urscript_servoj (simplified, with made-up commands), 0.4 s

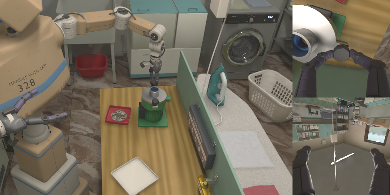R joints 40 66 -1 118 -49 39 0, 363 -210 620, 23 97 -7, -97 24 4, 126, tips 0 -74 146, 0 74 147. L joints 83 67 -98 64 -76 4 45, 350 583 199, 0 0 -100, -74 67 0, 28, tips 0 23 145, 0 -21 146. Torso joints 702. Base. Camera 926 -704 1226, -34 70 -63, 88 47 5
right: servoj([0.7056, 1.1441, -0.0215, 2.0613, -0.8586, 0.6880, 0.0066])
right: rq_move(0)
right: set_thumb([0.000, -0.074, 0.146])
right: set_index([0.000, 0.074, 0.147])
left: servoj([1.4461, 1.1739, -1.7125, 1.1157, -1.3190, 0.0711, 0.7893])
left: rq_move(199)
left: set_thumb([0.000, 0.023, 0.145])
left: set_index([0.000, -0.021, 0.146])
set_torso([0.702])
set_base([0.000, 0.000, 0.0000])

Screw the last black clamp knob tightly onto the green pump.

right: servoj([0.7062, 1.1437, -0.0237, 2.0594, -0.8591, 0.6881, 0.0045])
left: servoj([1.5373, 1.1693, -1.8664, 1.1401, -1.2660, 0.1237, -0.0927])
left: rq_move(229)
left: set_thumb([0.000, -0.010, 0.128])
left: set_index([0.000, 0.024, 0.118])
